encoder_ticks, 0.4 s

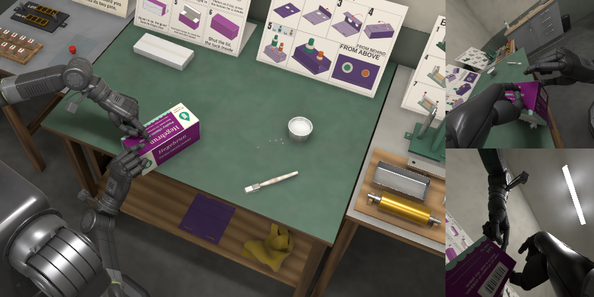R joints 0 8 -54 90 52 66 -75, 403 -7 900, 99 -15 -5, 7 16 98, 25, tips 18 20 124, 15 76 125, 6 44 74, -10 40 66, -21 39 60. L joints 46 39 -50 104 75 -64 -19, 442 81 890, -3 -13 -99, -40 91 -10, 0, tips 33 -78 94, 29 -109 122, 5 -40 64, -10 -38 58, -22 -37 55. Torso joints 312. Base. Camera -91 -622 1976, 48 34 -81, 59 -81 1
2053,2134,1437,3073,2640,2796,1198,25,18,20,124,15,76,125,6,44,74,-10,40,66,-21,39,60,2566,2488,1485,3228,2904,1316,1833,0,33,-78,94,29,-109,122,5,-40,64,-10,-38,58,-22,-37,55,312,0,0,2048

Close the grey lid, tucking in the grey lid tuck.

2041,2158,1446,3084,2645,2816,1235,26,16,18,124,15,76,125,6,44,74,-10,40,66,-21,39,60,2570,2483,1476,3224,2896,1307,1837,0,33,-78,94,30,-109,122,5,-40,64,-10,-38,58,-22,-38,56,312,0,0,2048
